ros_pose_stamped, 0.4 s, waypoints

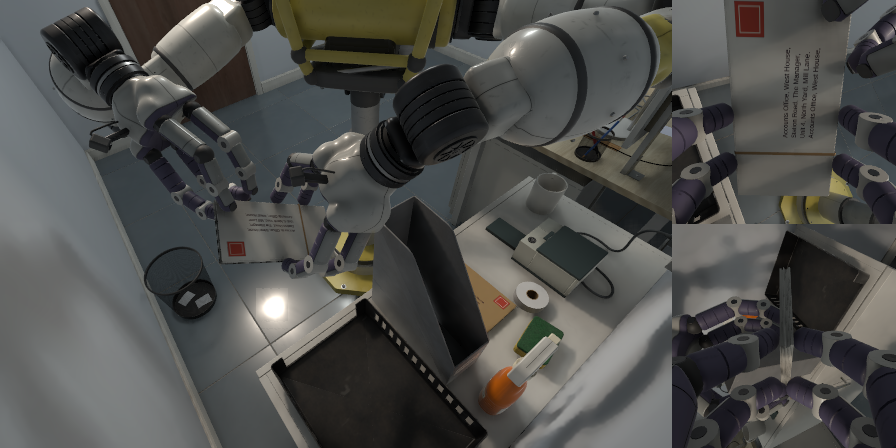R 764 -75 367, 28 75 -60, -1 -63 -78, 13, tips 29 -17 235, 29 22 235, -29 15 235, -29 -14 235. L 758 38 297, -2 -62 -78, -83 -43 36, 108, tips 29 68 234, 29 -65 235, -29 -65 234, -29 68 235. Camera 1134 241 796, -61 -21 -76, -26 96 -6
right_pose: {position: {x: 0.7642, y: -0.0750, z: 0.3671}, orientation: {x: -0.893, y: 0.067, z: -0.126, w: 0.427}}
right_gripper: {position: 0.0128}
right_thumb: {thumb_x: 0.0295, thumb_y: -0.0169, thumb_z: 0.2348}
right_index: {index_x: 0.0295, index_y: 0.0215, index_z: 0.2349}
right_middle: {middle_x: -0.0295, middle_y: 0.0146, middle_z: 0.2346}
right_ring: {ring_x: -0.0295, ring_y: -0.0143, ring_z: 0.2348}
left_pose: {position: {x: 0.7581, y: 0.0384, z: 0.2973}, orientation: {x: 0.831, y: -0.447, z: 0.149, w: 0.294}}
left_gripper: {position: 0.1076}
left_thumb: {thumb_x: 0.0295, thumb_y: 0.0684, thumb_z: 0.2343}
left_index: {index_x: 0.0295, index_y: -0.0648, index_z: 0.2346}
left_middle: {middle_x: -0.0295, middle_y: -0.0651, middle_z: 0.2344}
left_ring: {ring_x: -0.0295, ring_y: 0.0680, ring_z: 0.2345}

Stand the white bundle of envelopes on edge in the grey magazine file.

right_pose: {position: {x: 0.7642, y: -0.0750, z: 0.3670}, orientation: {x: -0.893, y: 0.067, z: -0.126, w: 0.427}}
right_gripper: {position: 0.0000}
right_thumb: {thumb_x: 0.0295, thumb_y: 0.0069, thumb_z: 0.2240}
right_index: {index_x: 0.0295, index_y: -0.0125, index_z: 0.2195}
right_middle: {middle_x: -0.0295, middle_y: -0.0190, middle_z: 0.2182}
right_ring: {ring_x: -0.0295, ring_y: 0.0194, ring_z: 0.2185}
left_pose: {position: {x: 0.7580, y: 0.0386, z: 0.2977}, orientation: {x: 0.831, y: -0.447, z: 0.150, w: 0.294}}
left_gripper: {position: 0.1011}
left_thumb: {thumb_x: 0.0295, thumb_y: 0.0685, thumb_z: 0.2343}
left_index: {index_x: 0.0295, index_y: -0.0643, index_z: 0.2346}
left_middle: {middle_x: -0.0295, middle_y: -0.0647, middle_z: 0.2344}
left_ring: {ring_x: -0.0295, ring_y: 0.0675, ring_z: 0.2345}
